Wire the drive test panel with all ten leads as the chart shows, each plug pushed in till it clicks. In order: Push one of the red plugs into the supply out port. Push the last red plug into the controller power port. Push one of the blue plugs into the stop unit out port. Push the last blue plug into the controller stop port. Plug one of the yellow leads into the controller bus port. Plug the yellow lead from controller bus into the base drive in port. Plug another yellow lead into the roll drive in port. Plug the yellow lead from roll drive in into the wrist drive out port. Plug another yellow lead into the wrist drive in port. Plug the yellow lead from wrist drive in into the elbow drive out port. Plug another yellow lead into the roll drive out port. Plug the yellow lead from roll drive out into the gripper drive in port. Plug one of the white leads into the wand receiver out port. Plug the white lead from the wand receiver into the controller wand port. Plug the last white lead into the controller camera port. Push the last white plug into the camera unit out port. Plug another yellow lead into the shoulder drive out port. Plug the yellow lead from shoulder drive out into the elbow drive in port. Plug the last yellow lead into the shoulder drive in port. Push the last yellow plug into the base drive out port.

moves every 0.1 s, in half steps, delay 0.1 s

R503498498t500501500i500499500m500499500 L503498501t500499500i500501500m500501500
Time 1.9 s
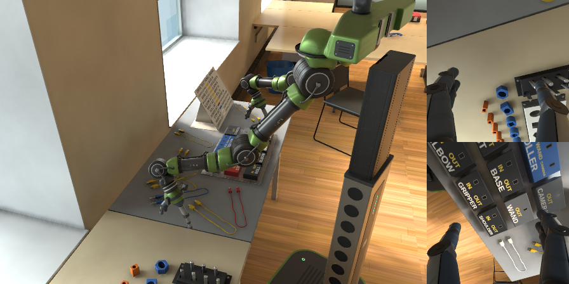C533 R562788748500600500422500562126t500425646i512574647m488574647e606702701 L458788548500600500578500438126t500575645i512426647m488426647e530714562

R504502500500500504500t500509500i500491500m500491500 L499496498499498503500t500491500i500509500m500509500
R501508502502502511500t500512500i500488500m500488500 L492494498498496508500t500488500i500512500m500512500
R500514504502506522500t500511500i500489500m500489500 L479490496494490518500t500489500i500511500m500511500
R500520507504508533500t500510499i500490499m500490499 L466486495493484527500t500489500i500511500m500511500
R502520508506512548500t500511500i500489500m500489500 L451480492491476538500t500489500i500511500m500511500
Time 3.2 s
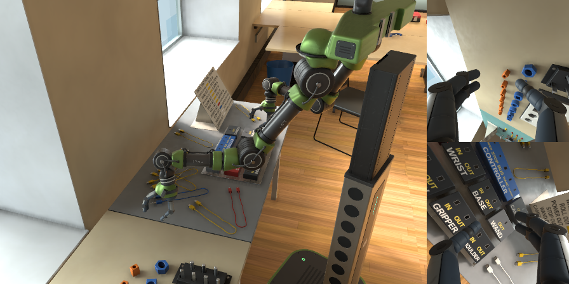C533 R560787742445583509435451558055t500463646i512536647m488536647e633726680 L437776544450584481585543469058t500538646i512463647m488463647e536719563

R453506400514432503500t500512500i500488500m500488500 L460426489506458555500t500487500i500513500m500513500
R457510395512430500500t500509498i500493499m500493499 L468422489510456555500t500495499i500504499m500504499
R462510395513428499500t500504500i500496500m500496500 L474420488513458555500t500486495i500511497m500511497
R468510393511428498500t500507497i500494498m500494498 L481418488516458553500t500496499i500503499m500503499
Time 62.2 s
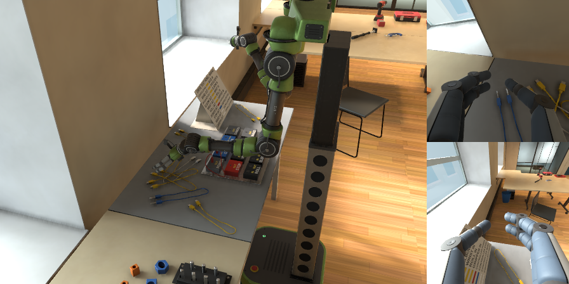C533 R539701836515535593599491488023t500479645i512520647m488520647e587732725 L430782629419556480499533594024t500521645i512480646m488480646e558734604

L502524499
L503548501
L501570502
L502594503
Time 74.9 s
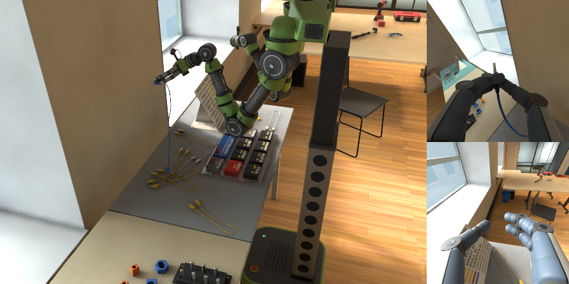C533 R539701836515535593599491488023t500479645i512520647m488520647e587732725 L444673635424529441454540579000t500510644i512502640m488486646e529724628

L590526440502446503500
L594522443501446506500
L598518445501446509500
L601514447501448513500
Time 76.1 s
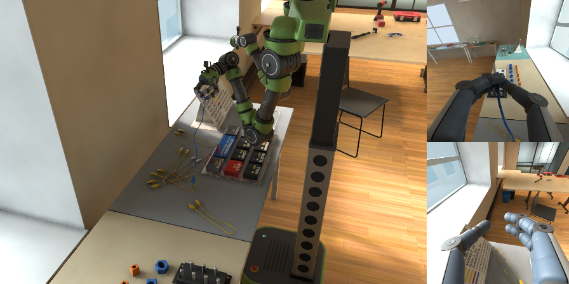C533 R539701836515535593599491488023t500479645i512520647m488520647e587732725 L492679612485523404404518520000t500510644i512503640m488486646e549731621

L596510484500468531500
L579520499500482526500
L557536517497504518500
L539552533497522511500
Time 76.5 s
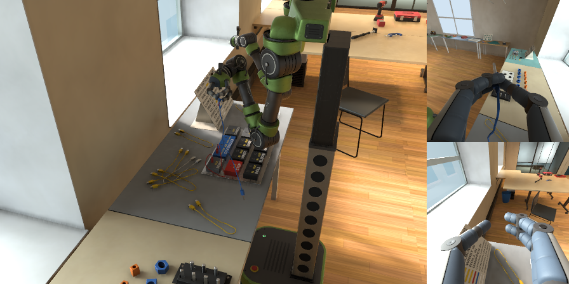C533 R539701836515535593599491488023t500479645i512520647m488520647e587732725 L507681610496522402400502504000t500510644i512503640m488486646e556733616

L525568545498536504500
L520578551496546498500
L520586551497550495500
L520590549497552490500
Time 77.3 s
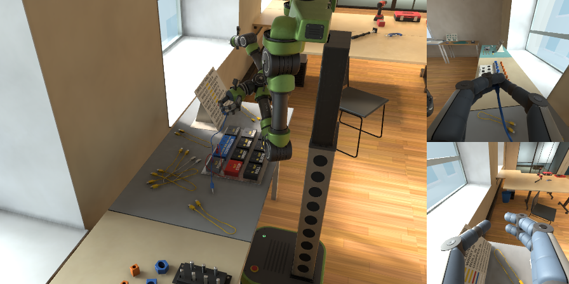C533 R539701836515535593599491488023t500479645i512520647m488520647e587732725 L512705625454520413412507548000t500510644i512503640m488486646e566733591

L477590535498528462500
L471592534498524459500
L470592532499520456500
L472594531502518457500
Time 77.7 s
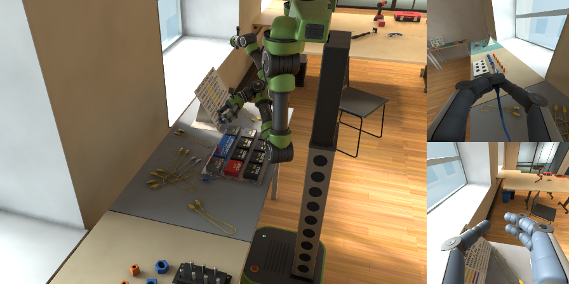C533 R539701836515535593599491488023t500479645i512520647m488520647e587732725 L508720631447528420423524560000t500510644i512503640m488486646e567733587

L475594532505518455500
L479596531508518455500
L485596530510516454500
L490596530512516455500
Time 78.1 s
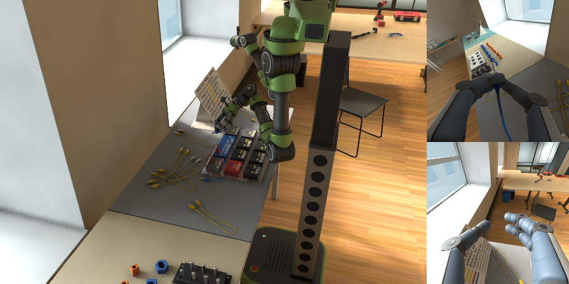C533 R539701836515535593599491488023t500479645i512520647m488520647e587732725 L504735636448542426437540567000t500510644i512503640m488486646e568733588

L496596528514514454500
L499594529517514455500
L505592527518512456500
L509590530521512457500
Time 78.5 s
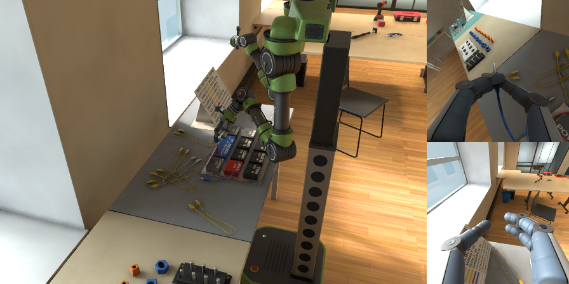C533 R539701836515535593599491488023t500479645i512520647m488520647e587732725 L503751641455559433453549574000t500510644i512503640m488486646e569733590

L513586529522510456500
L516578530523508458500
L514554522519506470500
L510530513
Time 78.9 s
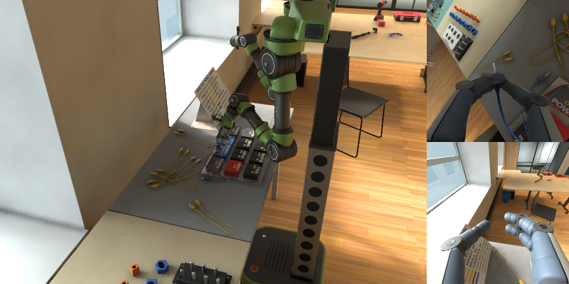C533 R539701836515535593599491488023t500479645i512520647m488520647e587732725 L505765647467575442469550581000t500510644i512503640m488486646e570733591

hold
hold
hold
hold
L508520509508500486500
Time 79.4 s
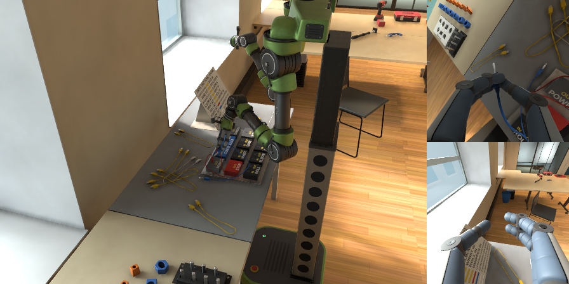C533 R539701836515535593599491488023t500479645i512520647m488520647e587732725 L506767648470578445472548583000t500510644i512503640m488486646e571733591

L514542519517502473500
L523556530525502464500
L526558535530502461500
L528552539533500461500
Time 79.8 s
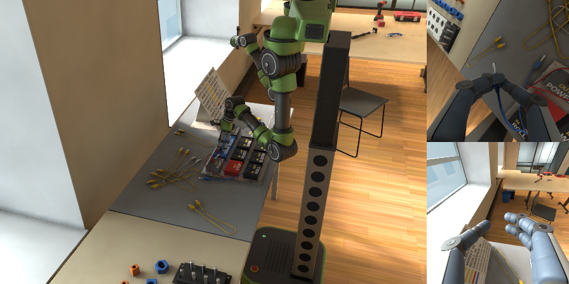C533 R539701836515535593599491488023t500479645i512520647m488520647e587732725 L507772651479584450478545586000t500510644i512503640m488486646e571733593

L529548541535498462500
L529540541537496461500
L528534542538496463500
L526526543538494463500
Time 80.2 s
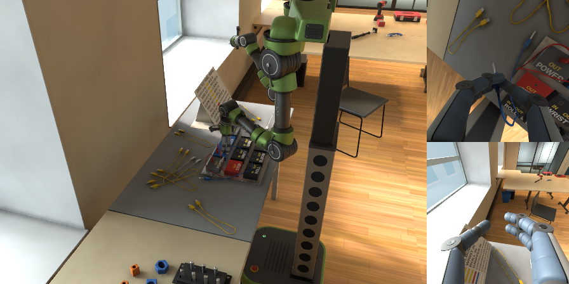C533 R539701836515535593599491488023t500479645i512520647m488520647e587732725 L512781658498594466486533593000t500510644i512503640m488486646e571733594

L524518546539492464500
L521510546542490465500
L516504546543488467500
L512496547544486468500
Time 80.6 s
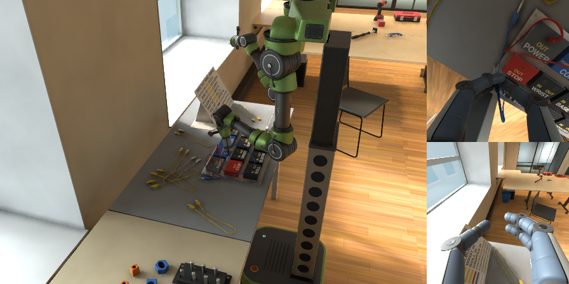C533 R539701836515535593599491488023t500479645i512520647m488520647e587732725 L516784665518597487487516598000t500510644i512503640m488486646e571734596

L507490545544484468500
L503484543542484470500
L497484542543482471500
L494496536538484474500
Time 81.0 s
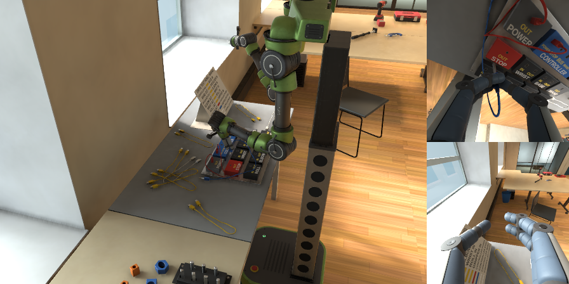C533 R539701836515535593599491488023t500479645i512520647m488520647e587732725 L518784673535593511480496598000t500510644i512503640m488486646e571734597

L490514530534484479500
L491544520524488485500
L494570513515492491500
L499586505509496495500
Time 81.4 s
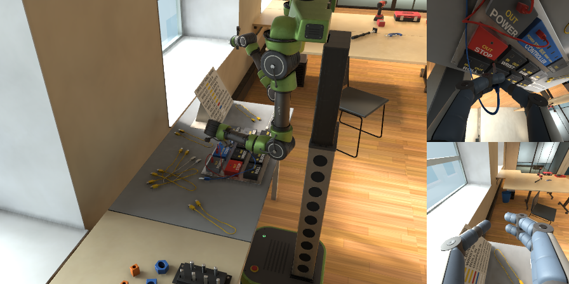C533 R539701836515535593599491488023t500479645i512520647m488520647e587732725 L517785679544584531471481594000t500510644i512503640m488486646e570734599

L502588499
L504574495
L504554495
L504532495
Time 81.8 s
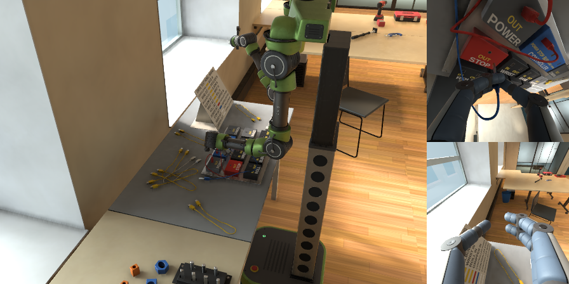C533 R539701836515535593599491488023t500479645i512520647m488520647e587732725 L517798680546582535469478592000t500510644i512503640m488486646e568734600

Lt500483492m500530483
hold
hold
hold
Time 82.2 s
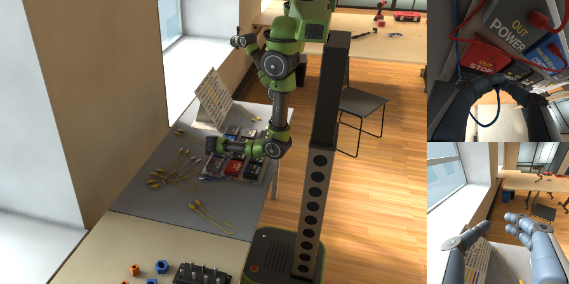C533 R539701836515535593599491488023t500479645i512520647m488520647e587732725 L517802680545582535469478592000t500510644i512503640m488486646e567734601

L499502498497500502500
L495506496495502503500
L495510496491504505500
L494512494491504505500
L501514497
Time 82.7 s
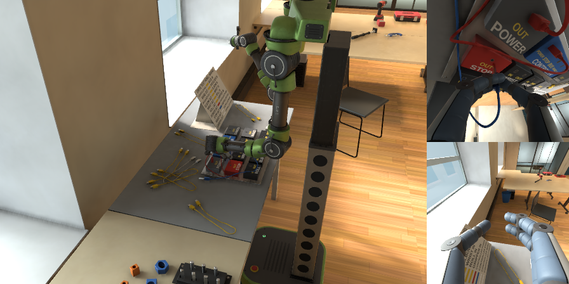C533 R539701836515535593599491488023t500479645i512520647m488520647e587732725 L517803680545583533470480593000t500510644i512503640m488486646e567734601

L504512500
L510512501
L510510501
L510508501
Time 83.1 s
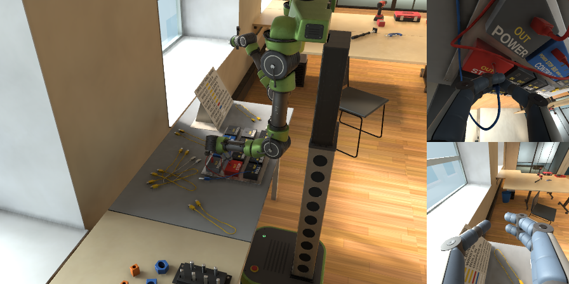C533 R539701836515535593599491488023t500479645i512520647m488520647e587732725 L517805680544585530471482594000t500510644i512503640m488486646e566734601

L510508501
hold
L502504499
L499504498
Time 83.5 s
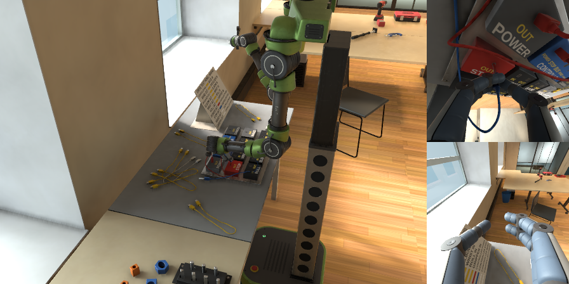C533 R539701836515535593599491488023t500479645i512520647m488520647e587732725 L518807680544585530471482594000t500510644i512503640m488486646e566734601

hold
hold
hold
hold
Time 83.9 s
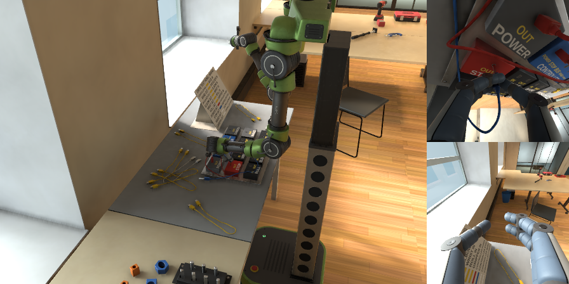C533 R539701836515535593599491488023t500479645i512520647m488520647e587732725 L518807680544585530471482594000t500510644i512503640m488486646e566734601

L501506497
L502518499
L502528499
L502534499
L503538498
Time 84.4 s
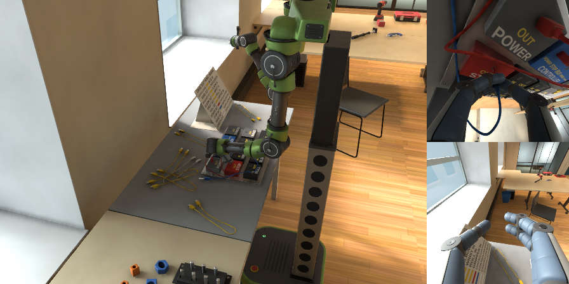C533 R539701836515535593599491488023t500479645i512520647m488520647e587732725 L517809680544585530471482594000t500510644i512503640m488486645e565734602

hold
L505526497t500476486m500522491
L504522500
L503518501
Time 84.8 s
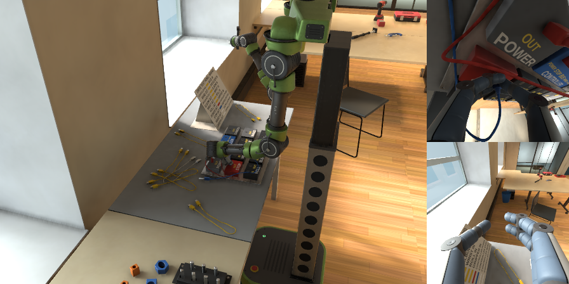C533 R539701836515535593599491488023t500479645i512520647m488520647e587732725 L517813680544585530471481594000t500510644i512503640m488486645e564734603

L503520501
L503518498t500478488m500524491
hold
hold
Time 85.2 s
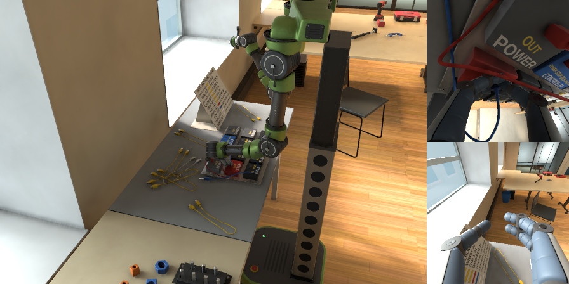C533 R539701836515535593599491488023t500479645i512520647m488520647e587732725 L517814680544584530471481594000t500508643i512503640m488485646e563734603

L505516497
hold
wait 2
L503500498t500484491i500503498m500519493
Lt500494497i500501499m500507498
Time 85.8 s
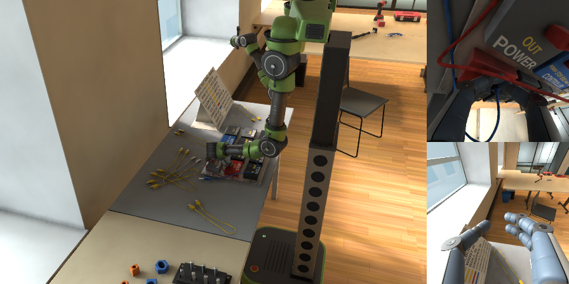C533 R539701836515535593599491488023t500479645i512520647m488520647e587732725 L517814680544584530471481594000t500508643i512503640m488484646e563734604

L506500499t500501500i500499500m500499500
hold
L502496496t500502500i500498500m500499500
L498488492t500502500i500497501m500498500
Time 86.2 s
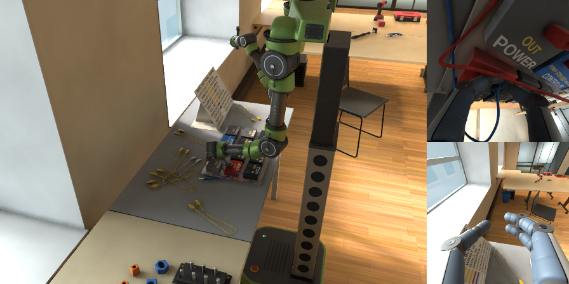C533 R538701836515535593599491488023t500479645i512520647m488520647e587732725 L517814680544585530471482594001t500510643i512502640m488482646e563734603

L491478485t500507501i500487503m500495500
L482466478t500509502i500484505m500495500
L475452475t500509502i500484505m500498500
L473438474t500505501i500489503m500502500
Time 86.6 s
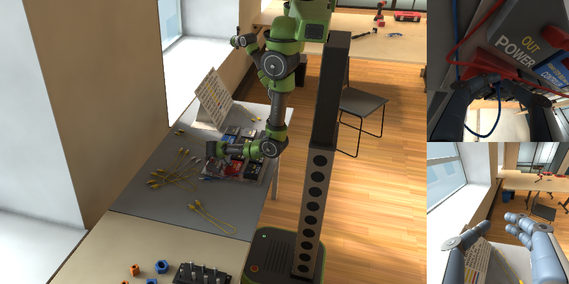C533 R539701836515535593599491488023t500479645i512520647m488520647e587732725 L516812679544585530471482594014t500516644i512492643m488478646e564734603

L477420477i500493502
L480408479498502501500
L480402482494504506500
L476406484491508512500
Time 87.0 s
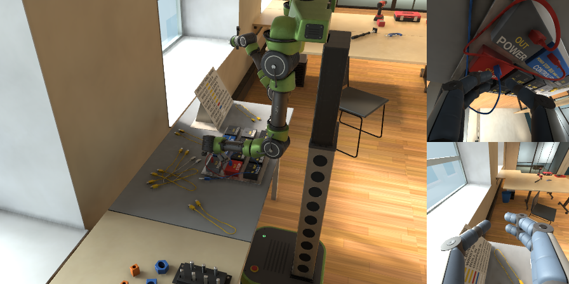C533 R539701836515535593599491488023t500479645i512520647m488520647e587732725 L512801675543585530471481594023t500521645i512481646m488480646e566734601

L464424480486514523500
L451446474480520533500
L440466466476524541500
L432482462474526546500
